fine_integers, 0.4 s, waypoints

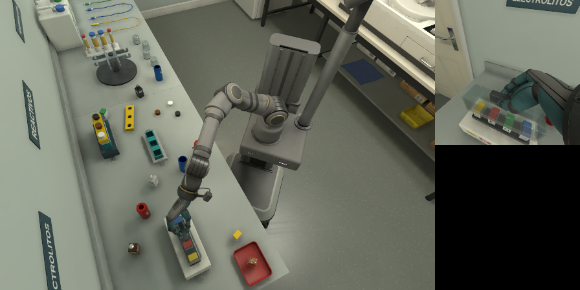R 663 -166 193, 43 42 -80, 70 -72 0, 9, tips 13 28 104, 17 49 105, 4 50 105. Base. Camera 849 -17 1041, -53 -15 -84, -33 94 4
66308,-16567,19332,-25654,-10427,-8561,941,1262,2756,10405,1746,4903,10495,357,5010,10477,0,0,0

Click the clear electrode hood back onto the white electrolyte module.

66323,-16607,16131,-25686,-10387,-8552,0,1399,4140,9946,1699,4029,10157,375,4622,10322,2,5,-2
